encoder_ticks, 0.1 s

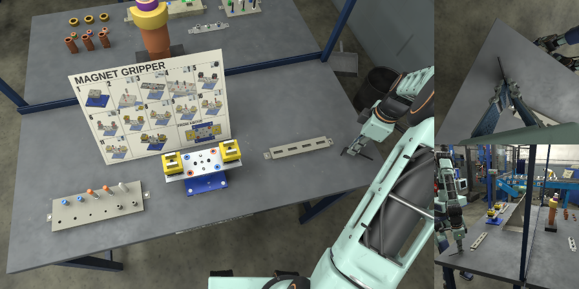R joints 32 52 -2 85 2 48 85, 486 -296 24, -7 5 -100, -87 49 9, 4. Torso joints 430. Base. Camera 87 145 824, 46 1 -89, 1 -100 0
2410,2645,2028,3015,2069,2591,3017,4,430,0,0,2048

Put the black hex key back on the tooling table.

2412,2619,2030,3078,2073,2499,3012,0,430,0,0,2048
